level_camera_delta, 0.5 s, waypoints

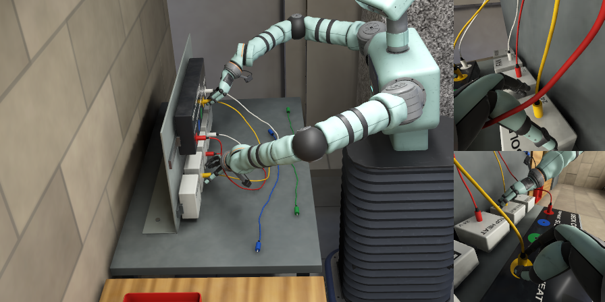R -124 897 1714, -78 63 4, -5 0 -100, 12, tips 13 23 104, 13 57 106, 5 36 62. L -138 1058 1504, -77 63 7, -8 1 -100, 81, tips 13 10 103, 19 -88 105, 5 -84 105. Base. Camera 1117, -4 54 84, 100 7 0

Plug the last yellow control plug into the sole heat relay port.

R500500500t500500500i500499500m500500499 L503500500500500502491t500492501i501504501m500501500 B500500500
